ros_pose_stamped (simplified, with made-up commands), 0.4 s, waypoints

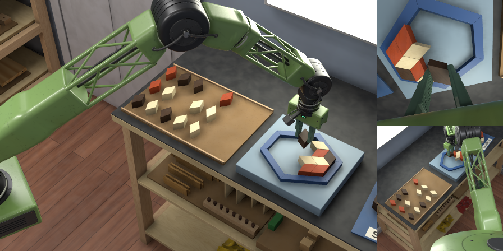R 994 -227 102, 0 0 -100, -40 91 0, 31. Base. Camera 122 -1264 1485, 30 64 -70, 89 -46 -4
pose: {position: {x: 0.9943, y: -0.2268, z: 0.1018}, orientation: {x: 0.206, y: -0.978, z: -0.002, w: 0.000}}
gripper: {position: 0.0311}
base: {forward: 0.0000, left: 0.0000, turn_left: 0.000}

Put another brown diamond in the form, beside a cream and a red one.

pose: {position: {x: 0.9979, y: -0.2356, z: 0.0989}, orientation: {x: 0.215, y: -0.977, z: 0.001, w: 0.001}}
gripper: {position: 0.0214}
base: {forward: -0.0001, left: 0.0001, turn_left: 0.000}
